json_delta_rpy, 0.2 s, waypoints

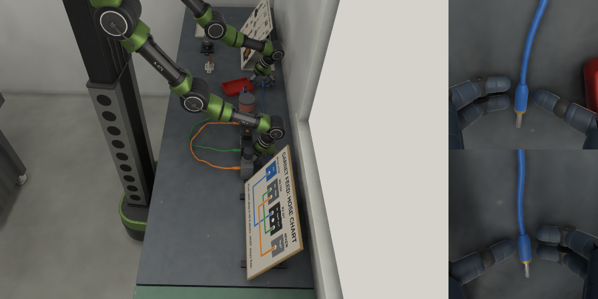R 603 -194 1, 29 0 -96, 95 10 29, 22, tips 0 -18 125, 12 22 131, -12 21 131. L 547 356 0, 11 3 -99, -99 -9 -11, 25, tips 0 20 127, 12 -22 130, -12 -22 131. Base. Camera 518 -1196 1236, -8 65 -75, 99 12 1

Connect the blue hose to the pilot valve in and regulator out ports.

{"right": {"position": {"x": 0.5, "y": -0.1, "z": -8.1}, "rotation": {"roll": -0.3, "pitch": 0.7, "yaw": 0.0}, "grip": 0.14, "thumb": {"thumb_x": 0.0, "thumb_y": -0.3, "thumb_z": 4.5}, "index": {"index_x": 0.0, "index_y": -4.8, "index_z": 0.0}, "middle": {"middle_x": 0.0, "middle_y": -4.4, "middle_z": 0.0}}, "left": {"position": {"x": 1.3, "y": -0.7, "z": -8.4}, "rotation": {"roll": 0.4, "pitch": -0.5, "yaw": 0.0}, "grip": 0.15, "thumb": {"thumb_x": 0.0, "thumb_y": -1.6, "thumb_z": 2.9}, "index": {"index_x": 0.0, "index_y": 4.4, "index_z": 0.0}, "middle": {"middle_x": 0.0, "middle_y": 4.4, "middle_z": 0.0}}, "base": {"forward": 0.1, "left": -0.1, "turn_left": 0.0}}
